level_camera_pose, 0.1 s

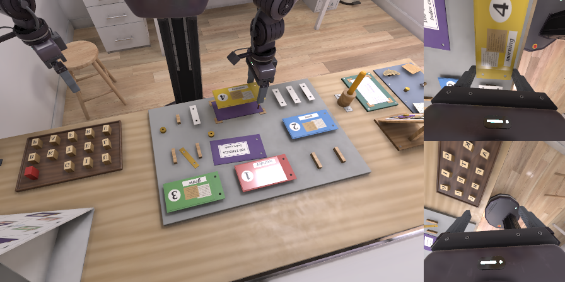R -423 445 509, 0 100 0, -67 0 74, 110. L 130 544 547, 0 100 0, -24 0 97, 81. Base. Camera 629, -2 84 54, 100 2 0
R394611377500600500433500574110 L533636387500600500476500597081 B500500500

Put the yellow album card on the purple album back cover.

L533642387500600500476500597077
